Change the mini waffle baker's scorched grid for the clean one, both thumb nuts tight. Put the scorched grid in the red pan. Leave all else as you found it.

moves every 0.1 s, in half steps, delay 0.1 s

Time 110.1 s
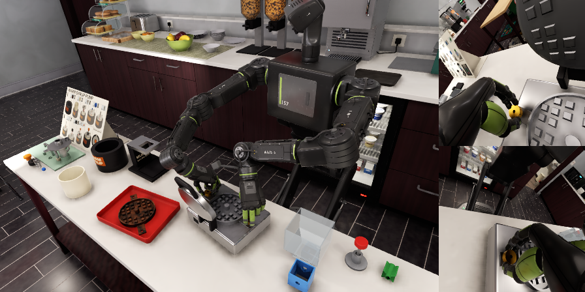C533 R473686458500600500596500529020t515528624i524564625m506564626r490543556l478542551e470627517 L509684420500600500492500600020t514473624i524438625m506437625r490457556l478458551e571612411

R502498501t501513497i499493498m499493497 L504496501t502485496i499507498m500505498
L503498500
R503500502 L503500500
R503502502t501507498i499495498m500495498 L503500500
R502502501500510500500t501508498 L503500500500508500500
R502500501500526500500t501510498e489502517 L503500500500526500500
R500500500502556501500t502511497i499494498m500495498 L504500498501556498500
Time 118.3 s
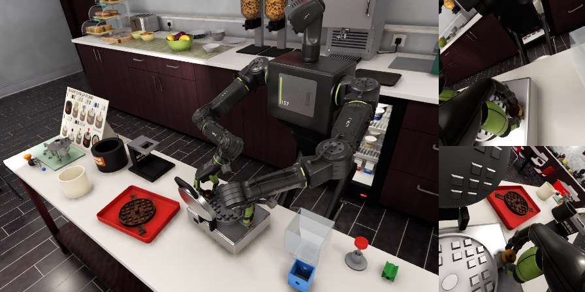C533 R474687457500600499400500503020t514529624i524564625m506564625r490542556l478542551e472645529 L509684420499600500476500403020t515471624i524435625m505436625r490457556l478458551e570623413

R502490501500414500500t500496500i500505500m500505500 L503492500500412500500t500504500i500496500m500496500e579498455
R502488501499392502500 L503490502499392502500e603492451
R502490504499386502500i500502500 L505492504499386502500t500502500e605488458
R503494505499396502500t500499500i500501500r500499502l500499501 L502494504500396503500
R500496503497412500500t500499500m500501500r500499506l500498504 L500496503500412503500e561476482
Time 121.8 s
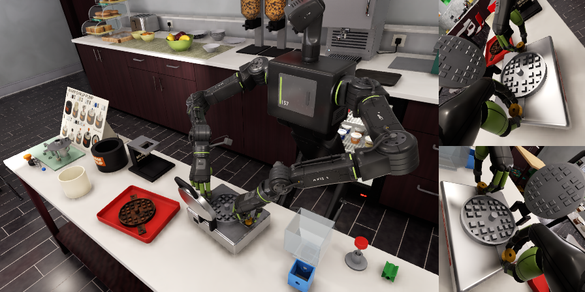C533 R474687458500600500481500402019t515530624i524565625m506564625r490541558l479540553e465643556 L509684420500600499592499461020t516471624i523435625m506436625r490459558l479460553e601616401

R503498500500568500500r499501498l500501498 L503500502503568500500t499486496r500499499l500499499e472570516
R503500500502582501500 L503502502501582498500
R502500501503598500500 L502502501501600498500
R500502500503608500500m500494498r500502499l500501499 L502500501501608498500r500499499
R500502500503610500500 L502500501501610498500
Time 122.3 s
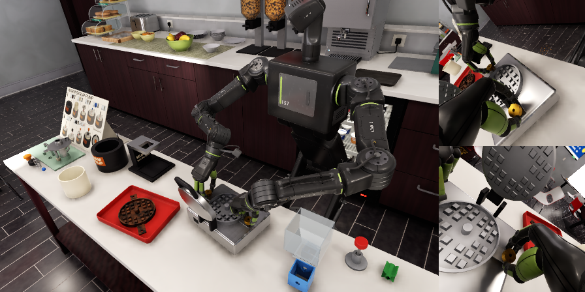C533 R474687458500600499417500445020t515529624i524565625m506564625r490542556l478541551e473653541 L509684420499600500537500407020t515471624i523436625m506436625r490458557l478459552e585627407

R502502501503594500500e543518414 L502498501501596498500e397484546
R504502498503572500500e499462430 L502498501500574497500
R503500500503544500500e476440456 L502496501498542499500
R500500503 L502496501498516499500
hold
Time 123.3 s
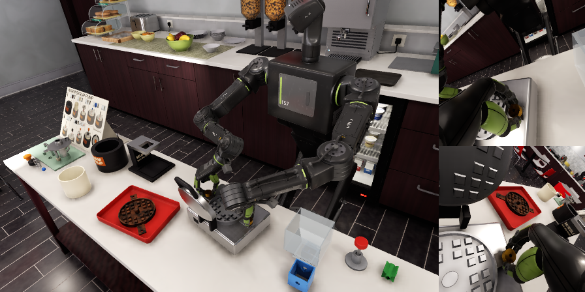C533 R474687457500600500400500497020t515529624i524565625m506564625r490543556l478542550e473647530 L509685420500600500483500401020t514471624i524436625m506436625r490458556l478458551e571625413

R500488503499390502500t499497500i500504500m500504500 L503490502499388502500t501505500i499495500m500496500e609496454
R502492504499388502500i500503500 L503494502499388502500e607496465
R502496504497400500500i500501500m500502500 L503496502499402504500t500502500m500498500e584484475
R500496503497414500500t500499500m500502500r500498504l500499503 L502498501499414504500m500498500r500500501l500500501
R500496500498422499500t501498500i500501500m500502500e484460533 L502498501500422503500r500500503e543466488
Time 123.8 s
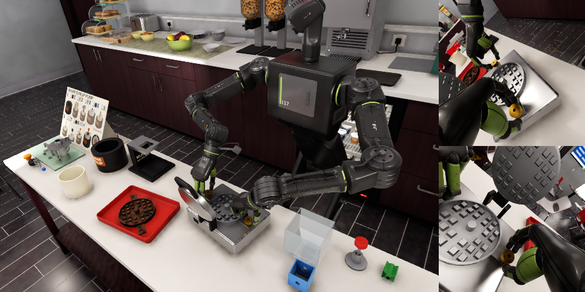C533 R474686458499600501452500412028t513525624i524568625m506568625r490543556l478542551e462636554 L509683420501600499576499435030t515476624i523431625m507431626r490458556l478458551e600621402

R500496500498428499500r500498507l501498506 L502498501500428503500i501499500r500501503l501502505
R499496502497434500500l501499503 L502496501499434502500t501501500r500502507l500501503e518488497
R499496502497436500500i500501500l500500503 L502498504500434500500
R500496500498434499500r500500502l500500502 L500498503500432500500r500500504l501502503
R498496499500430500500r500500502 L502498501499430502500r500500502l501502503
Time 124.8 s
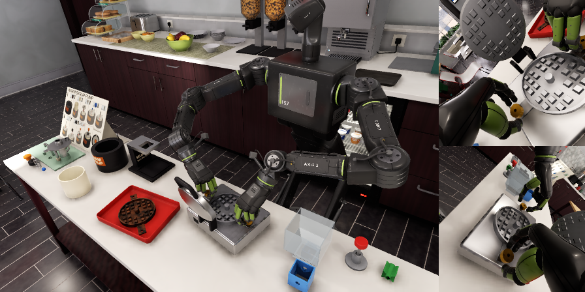C533 R473686458500600500581500441031t514523624i524570625m506570625r490540565l478540559e462631540 L509683420500600501574500567032t515477624i524430625m507430626r490460566l479461559e595626404

R506508499499394502500t501504500i500497500m500496500l500499501 L500506503497394500500t500496500i500505500m500506500
R504504501499410502500 L500502503498410499500
R503500502500438503500m500496500 L502500504500438497500t500496500i500505500m500506500
R503498502502486501500t500503500i500497500m500496500 L502498504498486499500t500496500i500504500e484500508
R500498503502534501500t500503500 L503500502498534499500t499500500i499500500
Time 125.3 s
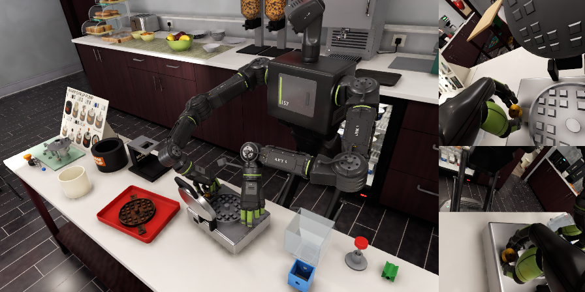C533 R474687457501600500599499513024t515527624i524567625m506566625r490540566l478539560e469630521 L509684420499600500507500600024t515473624i524435625m507434626r490460566l479462559e580632411

R499498504502576501500i500497500 L504500501501576498500t500495499i499502499m500504498r500500499l500499500
R499498504502602501500i499500500e466512601 L502500501501602498500t501491498i499504499m500505498r500500497l501499498e580470461
R499496504500610500500t501508498i499497499m500495498r500501498l500500498 L502500501501610498500t501488497i500506498m499507497
R499496502498606499500t502514496i499493498m500492497r500500497l501500497 L503500502501606498500t501487496i499507498r500500497l501500497
R500496503498594499500t502514496 L503500502503594500500t501486496i499508498m500508497r500500497e558464482
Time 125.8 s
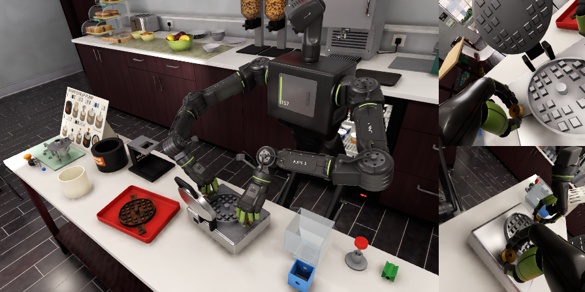C533 R474687458499600501578501438021t514530624i523566625m506565625r490540565l478539559e461632546 L509685420501600500578500563020t516471624i524435625m506437625r490460563l479461557e599625403

R500496503498584499500t502515496i499492498m500491497r500500497l501501497 L503500500503584500500l500500498
R503496502498578499500t502514496i499491498r500500497 L504500501503576500500r500500497l500500498e519462492
R503496502498570499500m499491497l501501498 L504500501503568500500t500487496l500500498
R503496502498564499500r500500497l500500498 L503500502501564498500r499500497l500499498
R503498502500560500500i498493498m499492497l500500498 L504500501501562498500
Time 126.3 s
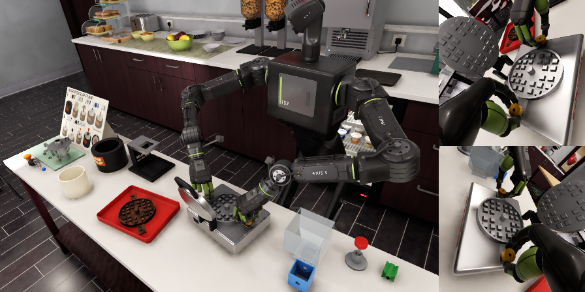C533 R474687458500600500514500401018t515530624i524565625m506563625r490540561l479540555e460631556 L509684420500600500600500493019t516470624i524435625m506436625r491460560l479461554e604615400

R503498502501562498500r500501497l500500498 L504502501501562498500r500499498l500499498
R504498501501564498500i498492498l500501498 L503502502503564500500e482536506
R504498501500566500500r500501498 L503500502504566498500
R504498501500570500500 L503500502502570497500t499487496r499499499l500499499
R503500500501586498500 L503502502501586498500
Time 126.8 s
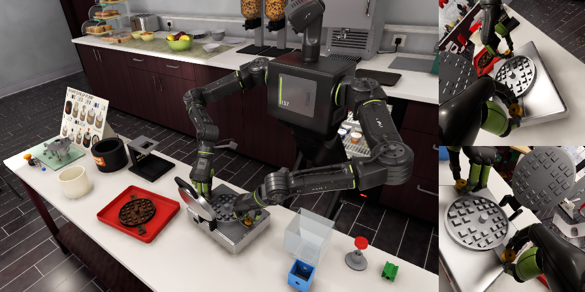C533 R474687458500600500455500411018t515530624i523565625m506563625r490541557l479541552e462637553 L509684420500600500578500437019t516470624i524435625m506436625r491459557l479459552e598622402

R503500500502602497500r499501499l500501499 L503500502501602498500
R503500500503610500500 L503500500501610498500r500499499
R503502500503608500500 L503498500501608498500
R503502500503590500500t502516495i499493498m500494497r500501499e542522418 L503498500500590497500t501489497m500507498r500498499
R503502500503566500500t502512497i499495499m500496498 L502496501498566499500t501491498i499505499m500506498r500499500
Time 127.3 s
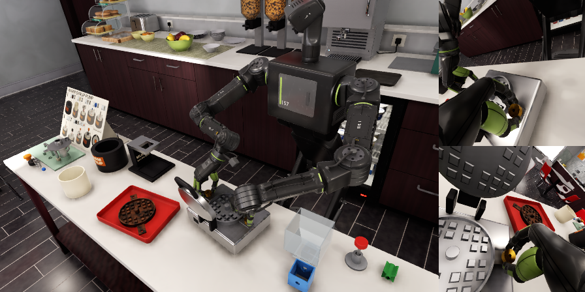C533 R474687458500600499401500485018t514529624i523564625m506562625r490542556l478542551e472647531 L509685420499600501494501400019t514471624i524436625m506437625r490458556l478458551e573625412

R503500500503524500500t501504499i500499499m500499499 L502496501498524499500t501497499i500502499m500502499r500501500
R503500500503480500500t501499500i500501500m500501500r500499500 L503498500498478499500t500501500i500499500m500499500r500501500
R502494501500434500500t501497500i500503500m500503500 L503494500497434500500t500503500i500497500m500497500e561498465
R502488501500402500500t500495500i500505500m500505500 L503490500499402502500t500504500i500495500m500496500
R503490502499388502500m500504500e453458591 L504490501499388502500e609496454
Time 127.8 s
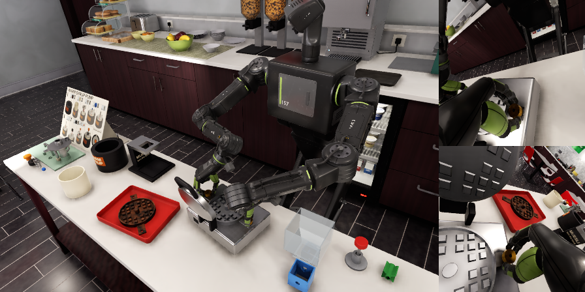C533 R474687457500600500402500481022t515527624i523566625m506564625r490542556l478542551e471646533 L509685420500600500498500400023t514473624i524434625m506434625r490458556l478458551e576624410

R503494502499388502500t500498500i500502500e461456587 L503494502499388502500t500501500i500498500e603490464
R502494504497402500500t500499500i500501500m500503500r500500503l500498504 L502494504499400504500e584482475
R499494502497416500500r500499504l500499503 L500494503499416504500e559472483
R497496500498424499500r500499507l501498506e484462533 L500496503500424503500m500499500r500500501l500500501
R497498500498432499500l500500503 L500498503500430503500t501501500i500499500r500502503l500501504
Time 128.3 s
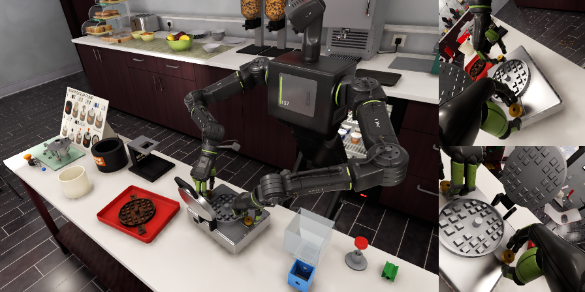C533 R474686458499600500459500409031t515524624i523570625m506569625r490541559l478540554e462636554 L509683420501600499580499440029t514475624i524431625m506431625r490458556l478458551e600620402

R499498502498436499500r500500504l500500503 L503498502500436503500r500501506l500501503
R500496500498438499500r500500502l500500502 L502496504499438502500t501502501m500499500l501502505e514500498
R500496500497438500500r500500502 L500496503499436502500r500500503l500500503
R500496500499434502500r500500502 L499498502499432502500r500500502l500500503
R500498500499430502500l501500501 L500496500499428502500r500500502l500500502
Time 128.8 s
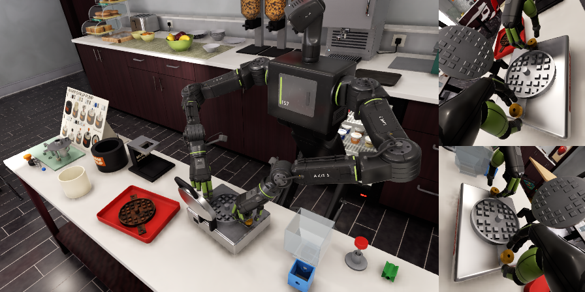C533 R474686458500600500526500404031t515523624i523570625m506570625r490540565l478540558e459629554 L510683420500600500600500505032t515477625i524430625m506430625r490459562l478460557e605619401

R500498500499424502500 L499496502499422502500r500500502
R500500500500414500500 L499496502499414502500r500500502e453524511
R503500500500406500500l500499501 L500496503499404502500r500500502l501500501
R503504500499396502500 L500502503499396502500
R503510500499392502500t500504501i500497501m501497501 L500508503499392502500t500494500i500505500m500505500l501501501e406534538
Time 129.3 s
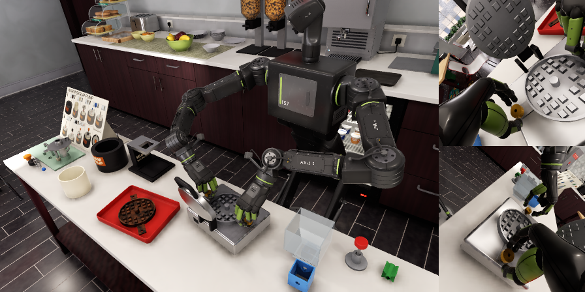C533 R473686458500600500588500453031t515523624i523570625m506570625r490540566l479539559e463631536 L509683420499600501564500577032t515477625i524430625m506430625r490459565l479460559e592627405

R503506500499404502500 L500506503498404499500e416526538
R504500501500426503500t500505500i500496500m500496500 L502500504498428499500t500494500i500505500m500505500
R503498502500472503500t500505500i500495500m500495500 L502498504498472499500t500498500i499500500m500501500
R502498504502520501500t501506498i500496499m500498499l500500499 L503498502500518497500t501493498i499502499m500503499r500500499l500500499
R499498504502564501500t501511497i500494498m500496498r500500497l500501498 L502498501500564497500t501488496i499505498m500505497r500500497l500500497
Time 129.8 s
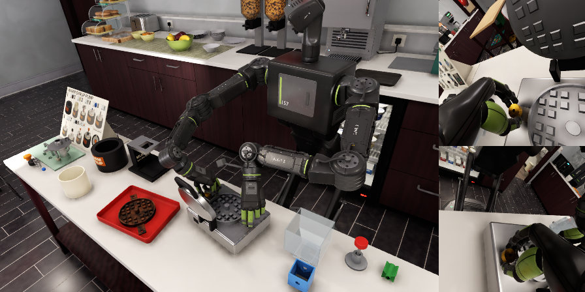C533 R474687457501600500600500510022t514528625i524566626m506565625r490540566l479539560e468630523 L509685420499600500511500599023t515472625i524434625m506434626r490459566l479461560e581631410

R499498504502596501500t502516495i499492497m500494497l501500497e466514593 L502500501501598498500t501485495i499507498m500506497l501500497e574468462
R499496504501610498500t503516495i499491497r500500497l501501497 L503500500501610498500m500506497r500500497
R500494503500610497500m499493498r500500497 L503500500501608498500t501485495r500500497l501499497
R500494503498600499500r500500497l501501498 L503500500503598500500i499507498e566470481
R502494501498586499500t505514496r500500497l500500498 L503500500503586500500r500500497e542456485
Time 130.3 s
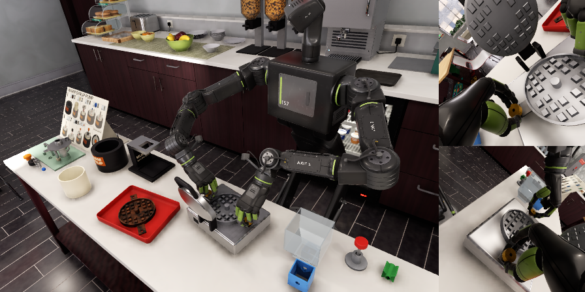C533 R474688458500600501569501428018t513531624i524565625m506564625r490540562l479540556e461632549 L509685420501600500585499552020t516470624i523435625m506435624r490460561l479461555e601622402

R502494501498578499500r500500497l500500498 L503500500503580500500t500486496r500500497l500500498
R503494502498572499500 L503500500503572500500
R504494501498566499500r500501497l500501498 L503500500502564501500r500499497l500500498
R504494501500562500500 L503502500500562500500
R504494501500560500500 L503500500501562498500
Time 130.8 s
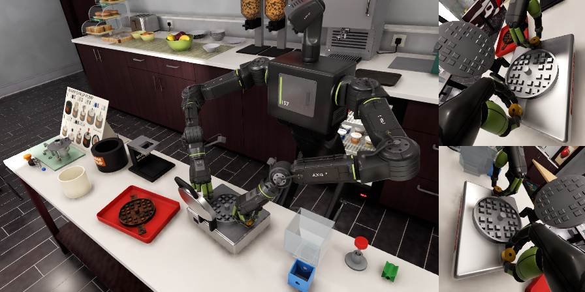C533 R474688458500600500512500401018t515531624i524565625m506563624r490540559l479540553e460631556 L509685420500600500600500491020t515470624i523435625m506435624r490460558l479460553e604615400

R504496501500562500500i498490498r500501499l500501498 L503500500501564498500r499499499l500499499e485534506
R504496501500566500500 L502500501503566500500
R506496499500568500500 L502500501503568500500
R506498499503580500500i498490497r499501499 L502502501501580498500t499486496m500506499r500498499l500499499
R504498498503596500500 L502500501501598498500
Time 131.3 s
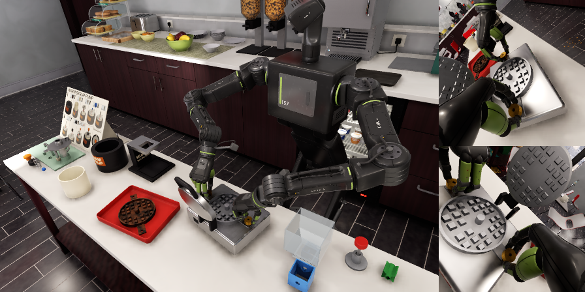C533 R474688458500600500452500412018t515531624i524565626m505563624r490542557l478542551e462637553 L509684420500600500576500435020t515470624i523435625m506435624r490458556l478459551e599621402

R504498498503608500500 L502500501501608498500
R504500498503612500500t503516495m501496498 L502500501501612498500e384500546
R503500500502598501500 L502498501501598498500
R503498500502576501500 L502498501500576497500
R503498500503546500500 L502498501500546497500
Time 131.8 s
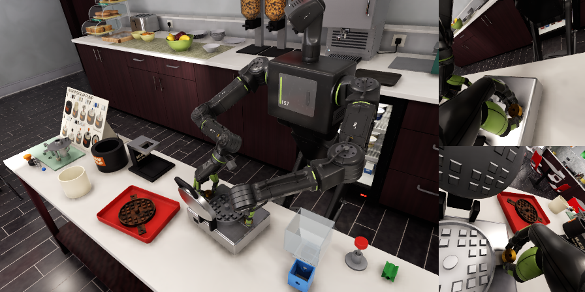C533 R474687458500600499400500495018t514530624i524564625m506563624r490542556l478542551e474648529 L509685420499600501484500401020t514470624i523435625m506435625r490457556l478458551e570624413

hold
L502498501498504499500
hold
Rt504515496i499493498m500496499r500501500 Lt501487497i499506499
R500498500500490500500t502507498i499497499m500498499 L502498501500488500500t500494498i500503499m500503499
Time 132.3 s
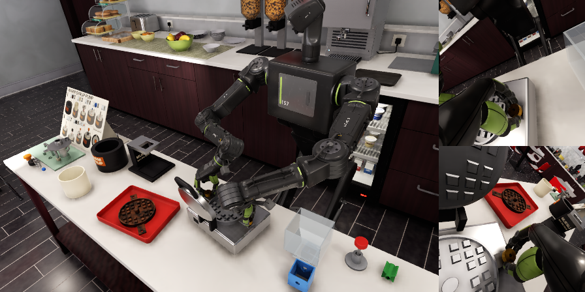C533 R474687457500600500400500509018t513530624i524564625m506563624r490542556l478542551e475649527 L509685420500600500470500405020t514470624i523435625m506435625r490457556l478458551e568624415

R500498500500476500500t500499500i500501500m500501500r500499500e485488516 L502498501499474502500t500501500i500499500m500499500
R500494500499444502500t500497500i500503500m500503500r500499500 L503496502497444500500t500503500i500497500m500497500e549498467
R500488500499410502500t499496500i500504500m500505500 L503490502497410500500t501504500i500496500m500496500
R503488502500392500500t500497500i500504500m500504500 L504490501499392502500i500497500
R503490505499386502500m500502500e459458593 L504494501500388503500t500503500i500499500m500498500r500501501l500500501e608494461
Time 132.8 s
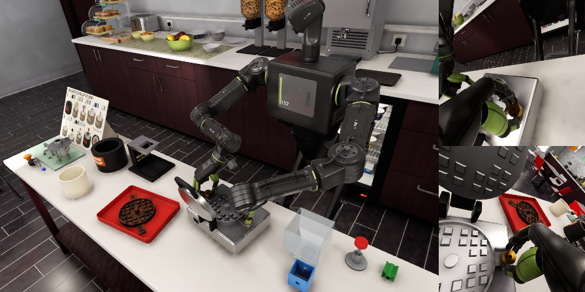C533 R474687457500600500405500468025t514526624i524567625m506566624r490542556l478542551e469645536 L509684420501600499512499401026t514473624i524432625m507432625r490457556l478458551e580624408

R501494506497396500500t500498500e468458582 L503496502500398503500t500502500m500499500r500502504l500501503
R499496504497414500500t501499500m500501501r500498503l500499501 L502496504500412503500i500499500m500499500r500501503l501503504e563472481
R499498502497422500500t501499500m500502501r500499506l501498505e483462538 L500498503500422503500r500502506l500501504
R500496500497428500500r500499505l500498504 L500498500499428502500r500501504l500501502
R499496502498434499500r500500503l501498504 L503498500499434502500r500500504l500500502
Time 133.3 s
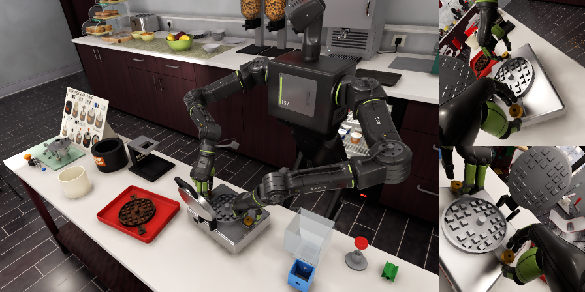C533 R474686458499600501468500405030t514524624i524570625m506569625r490540559l478541552e461634554 L509683420500600500586500449030t514476624i524430625m507430625r490458560l478461554e601618401

R499496502498436499500r500500502l500499505 L503494502499436502500r500499503e514494498
R499498502497438500500r500500502 L502496504500436500500r500500502l501500502
R500498500499434502500r500500502 L500498503499432502500t501501500r500500502
R500498500499430502500r500500502 L500498500499428502500r500501501l500500502
R500498500500426500500r500500502 L500496500499424502500r500501501l500500502
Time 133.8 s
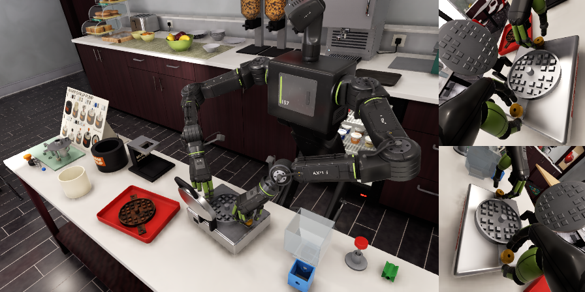C533 R474686458500600500530500405031t514524624i524570625m506570625r490540563l478539559e459629555 L510683420501600500600499509031t514476624i524430625m507430625r490459565l479461557e605617401

R502500501500416500500r500500502 L499496502499416502500r500501501e457524509
R503498500499406502500l501500500 L499496502499406502500
R503502500499398502500 L499500502497398500500
R503508500499392502500t501502500i500498500m500498500 L500506503497390500500t500499500m500502500e406532535
R503508500499400502500t501505500i500495500m500495500 L502506504498400499500t500496500i500503500m500505500
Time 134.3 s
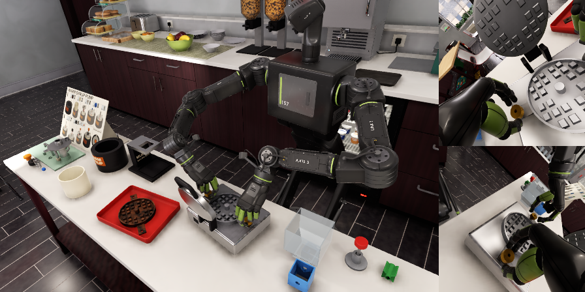C533 R473687457500600500595500468031t514524624i524570625m506570625r490540566l479539559e465631531 L509684420499600501551500586032t515477624i524430625m507430625r490460566l478461559e587626406

R503502502500420503500 L502502504498420499500
R503498502500462503500t500504500i500495500m500495500 L503500502498462499500m500505500
R502498504502510501500t500499500i500499500m500499500 L503498502500510497500t500497500i500503500
R499498504502556501500t500505499i500497499m500498499r500500499 L503498502500556497500t500502501i500503501m499500500e540478476
R498498503502592501500t501511497i499494498m500496498r500500497l500500498 L502500501501592498500i500503501m500499500
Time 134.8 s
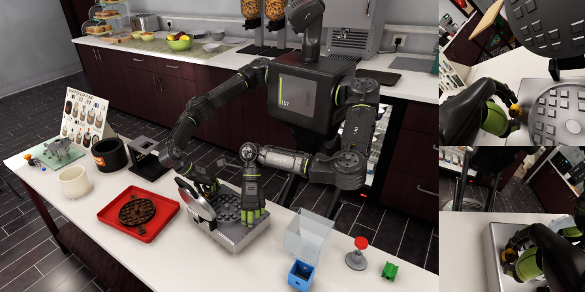C533 R474687457501600500600499508022t515528624i524566626m506565625r490540566l479539559e468630523 L509685420500600500513500599024t515473624i524433625m507435625r490460566l478461559e580630410

R499496502500608500500t502516495i499492497m499493497l501500497e468510605 L502500501501608498500t500499500i500499500m500501500
R500496503500610500500m499492497r500500497 L504500501501610498500t500492498i499502499m500505499r500500499
R500496503500602497500t502514496i499490498m499491497r500500497l501501497 L503498500503600500500t501484496i499506498m500509497r500500497l501500497e570468479
R502494501498590499500 L503498500503588500500t501482495i499508498m500510497e548458485
R502494501498580499500m500492497r500500497l500500498 L502500501503582500500t501485496i499509498m500509497r500500497
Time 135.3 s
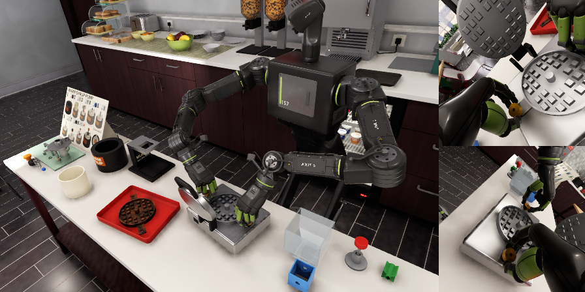C533 R474688458500600501565501424019t515531623i524566625m506564625r490540562l479539556e461632548 L509685420501600500588499548020t515471624i523434625m506436625r490460565l479461559e600621402

R502494501498572499500i498491497r500500497l500500498 L503500502503572500500r500500497l501500498
R503494502498564499500e501506521 L503500502502564501500l500500498
R503496502498560499500r500501497l500501498 L503500502502560501500r500500497l500500498
R503496502500560500500t501513496i498492498m500495498l500501498 L503500502501560498500r500500497l500500498
R503496502500562500500t501511497i499493498 L503500502501562498500
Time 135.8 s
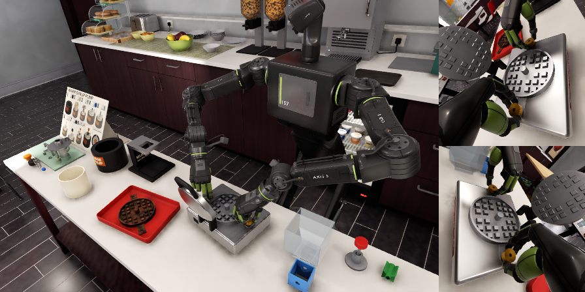C533 R474688458500600500498500400019t515530624i524565625m506563625r490541558l479540553e460633557 L509685420500600499597500477019t515470624i523435625m506437625r490460560l479461554e603614400

R504496501500564500500t501513496i498492498r500501499l500501499 L503500502503564500500i499509497r500499498l500499498e484546508
R503496500501564498500t502515495i498491497m500493497l500501499 L505500504503564500500
R503498500501572498500r499501499 L505500504501574498500
R503498500501590498500t502515496r499501499 L503500502500592497500r499499499l500499499
R503498500501604498500m500494498e529534418 L503500502501604498500
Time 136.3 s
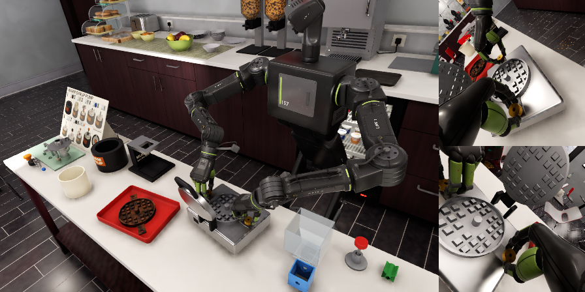C533 R474688458500600500437500422019t515530624i523565625m506563624r490542556l478541551e464641548 L509685420500600500563500422019t515470624i524435625m506437625r491459558l479460552e592623404

R503500500503610500500 L503498502501610498500
R503500500503604500500 L504496501501606498500i499508498r500499499l500499499
R503500500503586500500 L504496501501586498500e411492547
R503500500503554500500t502510497i500496499m500497499 L503496500498552499500t501491498i499504499m500505498
R502500501502510501500t501502500i500499500m500499500 L503496500496510499500t500498500i500501500m500501500r500500501l500501501
